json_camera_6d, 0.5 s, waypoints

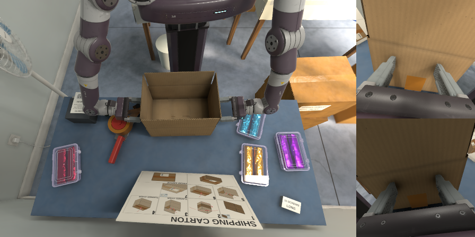R -154 -36 781, 98 7 21, 1 93 -35, 82. L 172 -38 775, -98 9 20, -1 -94 33, 81. Base. Camera 825, -2 -34 -94
{"right": {"position": [-0.154, -0.036, 0.781], "rotation": [0.220, -0.348, -0.911, 0.010, 0.935, -0.355], "gripper": 0.082}, "left": {"position": [0.172, -0.038, 0.775], "rotation": [-0.220, -0.323, -0.920, -0.013, -0.943, 0.334], "gripper": 0.081}, "base": [0.000, 0.000, 0.000]}

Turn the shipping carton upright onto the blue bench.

{"right": {"position": [-0.178, -0.041, 0.764], "rotation": [0.296, -0.331, -0.896, -0.014, 0.936, -0.350], "gripper": 0.081}, "left": {"position": [0.194, -0.047, 0.757], "rotation": [-0.303, -0.321, -0.898, 0.010, -0.943, 0.333], "gripper": 0.080}, "base": [0.000, 0.000, 0.000]}
